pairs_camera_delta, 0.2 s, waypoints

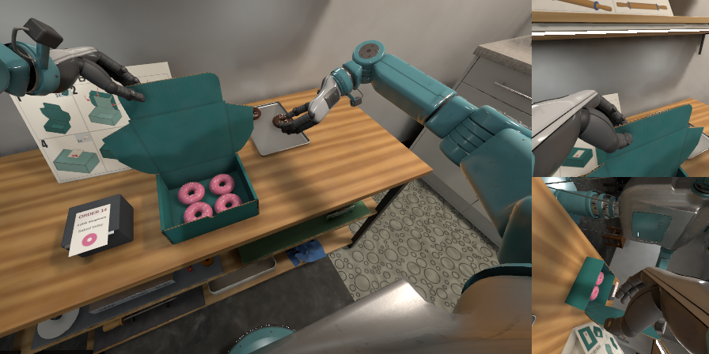R 58 -145 549, -78 16 60, -31 74 -60, 40, tips 15 19 124, 21 75 125, 4 74 126. L -259 -172 423, 54 23 81, 37 80 -47, 8, tips 15 -33 124, 21 -56 126, 4 -56 125. Base. Camera 536, 0 -63 -77

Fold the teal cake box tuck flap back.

R: position x=+0 y=+0 z=+0 thumb thumb_x=+0 thumb_y=+0 thumb_z=+0 index index_x=+0 index_y=-1 index_z=+0 middle middle_x=+0 middle_y=+0 middle_z=+0 | L: position x=+0 y=+0 z=+0 grip=-8 thumb thumb_x=+0 thumb_y=-4 thumb_z=+0 index index_x=+0 index_y=+6 index_z=+0 middle middle_x=+0 middle_y=+5 middle_z=+0
